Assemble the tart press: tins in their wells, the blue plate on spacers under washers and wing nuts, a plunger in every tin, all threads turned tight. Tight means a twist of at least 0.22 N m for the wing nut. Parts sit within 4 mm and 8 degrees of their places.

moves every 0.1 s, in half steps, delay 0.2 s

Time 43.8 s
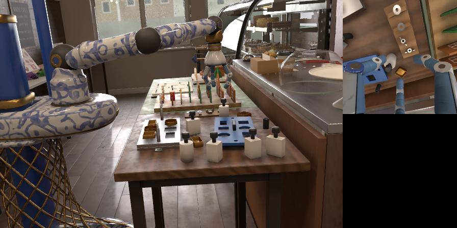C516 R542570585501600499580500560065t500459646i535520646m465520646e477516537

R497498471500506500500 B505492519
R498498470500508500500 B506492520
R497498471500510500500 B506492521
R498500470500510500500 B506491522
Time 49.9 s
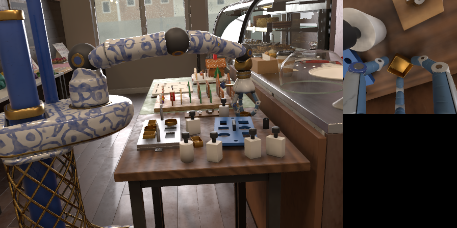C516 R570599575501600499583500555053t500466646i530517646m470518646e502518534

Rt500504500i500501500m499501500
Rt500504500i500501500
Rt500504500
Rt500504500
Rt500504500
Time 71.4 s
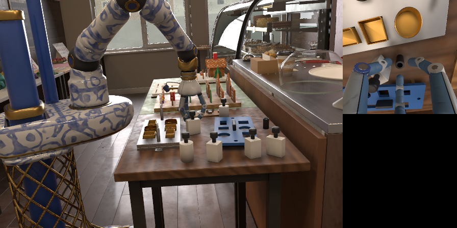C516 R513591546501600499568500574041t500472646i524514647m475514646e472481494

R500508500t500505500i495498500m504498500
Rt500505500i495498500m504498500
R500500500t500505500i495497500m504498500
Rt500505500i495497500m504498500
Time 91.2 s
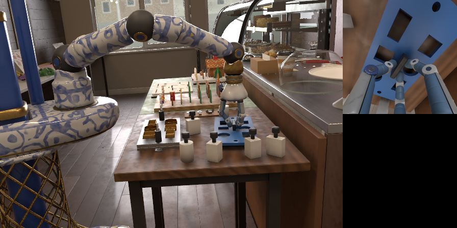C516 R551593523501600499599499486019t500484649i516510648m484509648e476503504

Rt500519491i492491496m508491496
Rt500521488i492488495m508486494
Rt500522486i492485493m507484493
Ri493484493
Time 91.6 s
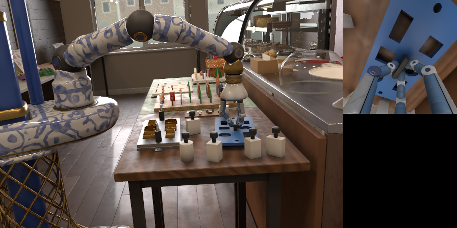C516 R551593523501600499599499486015t500489648i514511648m487511648e476503504

hold
R500494500
R499476502
R500450500
R498426499
R496414500500496500500
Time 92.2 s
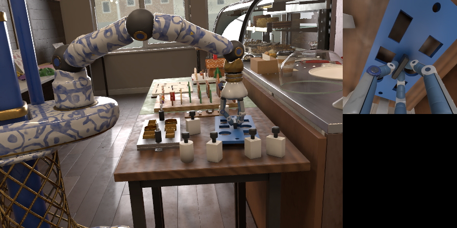C516 R551590524501600499599499486014t500489648i514511648m487511648e476502504

R483426503499480502500
R470448505499462502500
R462466508500448500500
R457474509500440500500
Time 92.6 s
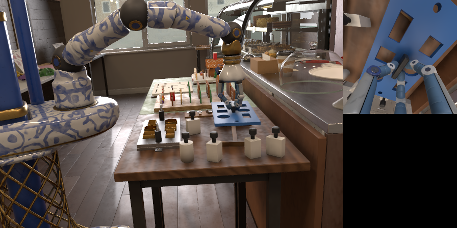C516 R548575524501600499600499495014t500489648i514511648m487511648e472494504

R455480509499436502500
R455482509499436502500
R455486509502436501500
R453486508502436501500e471480478
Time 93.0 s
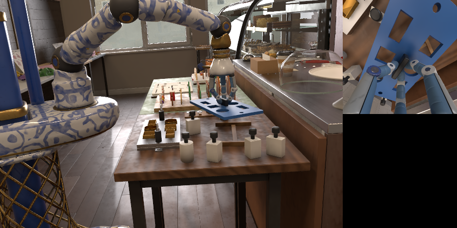C516 R540571526501600498593500537014t500489648i514510648m487511648e466488499

R453488509499436502500
R453488509499436502500
R453490509499436502500
R453490508501436503500
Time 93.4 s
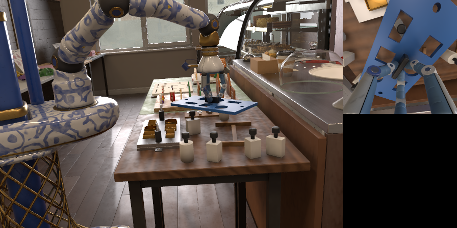C516 R530568528501600498566500575014t500489648i514510648m487511648e460484495

R453492509501436503500
R453492509500436500500
R453494509500436500500
R453494509499436502500
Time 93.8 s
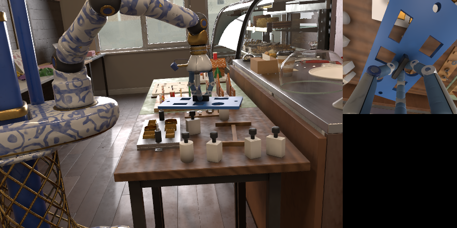C516 R520567530501600499526501597014t500489648i514510648m487511648e454482490

R453496508499436502500
R453496509501436503500
R453496509501436503500
R453498509500436500500
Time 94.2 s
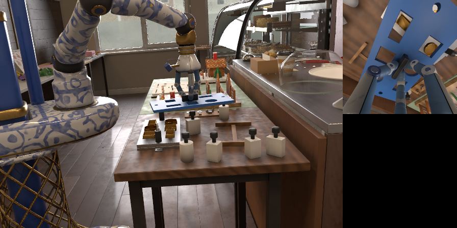C516 R511566531501600498480502598014t500489648i514510648m487511648e448482485

R453500508500438500500
R453500509499438502500
R453500509499436502500
R453502509501436503500
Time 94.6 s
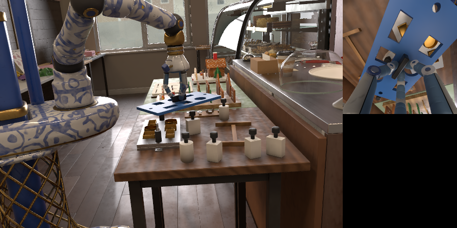C516 R502566533501600499443502582014t500489648i514510648m487511648e443483481

R453506508502436501500
R455508509500436500500
R455512509499436502500e492524480
R458516508499438502500e497528480
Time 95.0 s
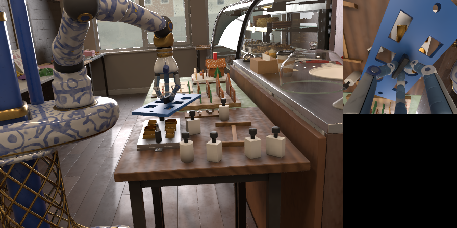C516 R491568536501600499409501542014t500489648i514510648m487511648e440485476

R468522506500454500500
R478524504500472500500
R487516503
R497506501
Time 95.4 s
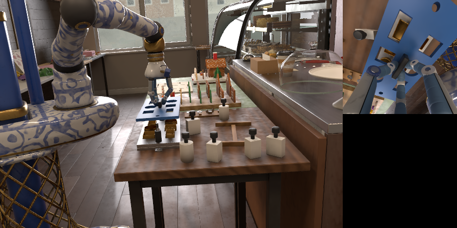C516 R483572537501600499400501506014t500489648i514510648m487511648e438490473

R500500500
hold
hold
R499502502
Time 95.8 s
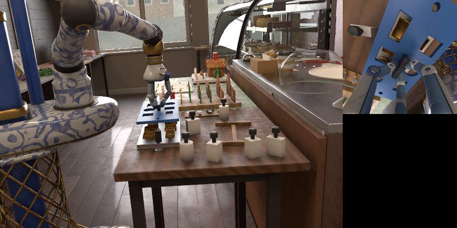C516 R483574537501600499400501503014t500489648i514510648m487511648e439491472

R498506504499500502500
R498510504
R499510502
R497510501
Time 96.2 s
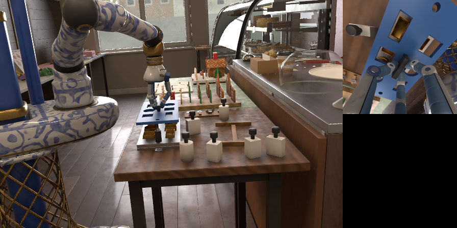C516 R482575538500600499400500503014t500489648i514510648m487511648e439491472

R500510500
R500512500
R500512500
R500512500
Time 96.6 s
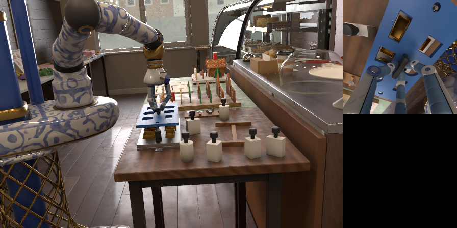C516 R482578538500600498400500503014t500489648i514510648m487511648e441492473

R500512500
R500510500
R500506500
R500502500
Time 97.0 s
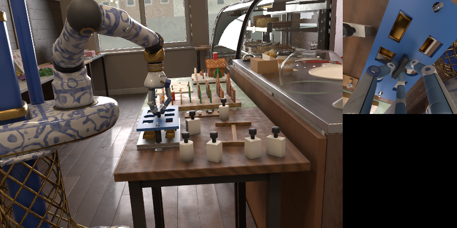C516 R482581538500600498400500503014t500489648i514510648m487511648e442494473

hold
hold
R500502500t500517491i493492496m507492496
R500504500t500506497i498496499m502496499
Rt500499500i501500500m499500500
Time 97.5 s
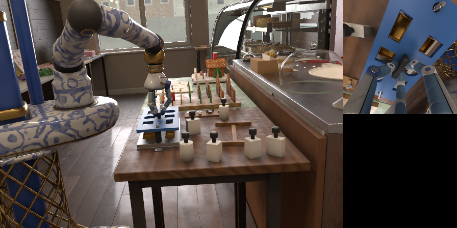C516 R482582538500600498400500503014t500489648i514510648m487511648e442494473

Rt500498500m498500500
R500498500t500498500i502500500m498500500
R500492500i503501500m497501500
R500472500t500494499i506502499m494502499
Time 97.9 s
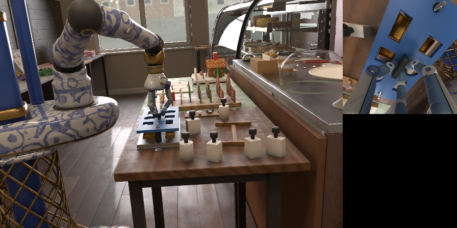C516 R482582538500600498400500503018t500486648i515512648m487512648e442494473

R504454506500502500500t500489499i510503499m491503499e490486502
R518452536500510500500t500490499i508502499m493501499
R536464570500516500500i504500499m496499499
R548484592500522500500i499499500
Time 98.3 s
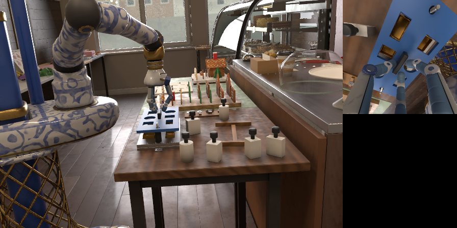C516 R482577538500600498400500503028t500480648i520513647m482514647e441492473

R551500598500524500500t500500499m500499500
R551512598503526499500i498499500
R551520598501526498500e578516580
R549526597501526498500
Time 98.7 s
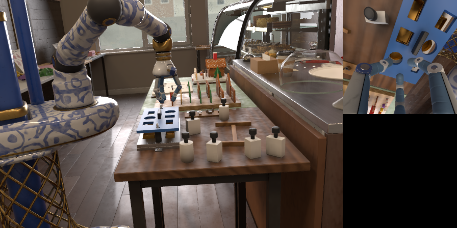C516 R491573555500600498402500518036t500474647i523513647m478513646e456489486

R549530597501526498500
R548536594501526498500
R548542592502524496500
R543548583502524496500
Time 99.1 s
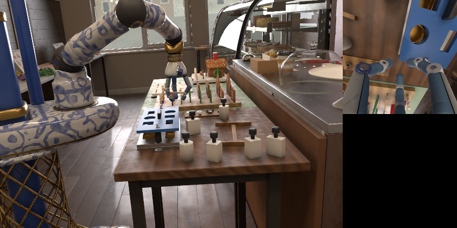C516 R502578575500600498407500536035t500475646i522513647m478513647e471493504

R537550568501520498500
R524546546501514498500
R512538524501508498500
R504522509
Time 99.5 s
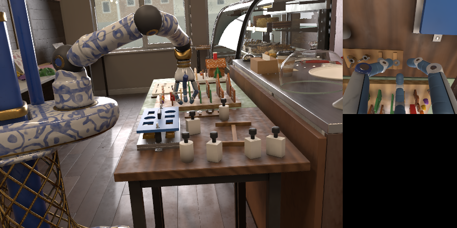C516 R511587592500600498414501551035t500475646i522513647m478513647e481500522

R502508501
hold
hold
R500504500t500502500i498498500m503498500
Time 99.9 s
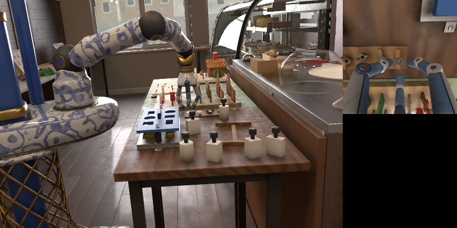C516 R513592596501600499416501554035t500475646i522513647m478513647e483503525

R502510501503500499500t500504500i496497500m505497500e499496502
R502512501i496497500e499492506
R500510500t500504501i495498500m504498500e498490508
R499510502t500504501
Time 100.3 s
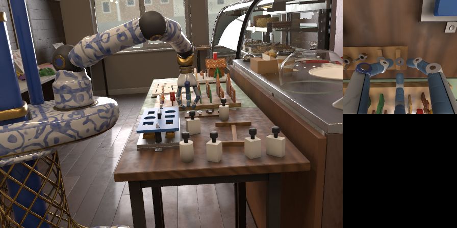C516 R513593596501600499416501554031t500476646i520512647m480511647e483503525

R500510500t500503499i495498498m505497498
R500510500t500502500i499499500m501499500
R500510500
R500510500
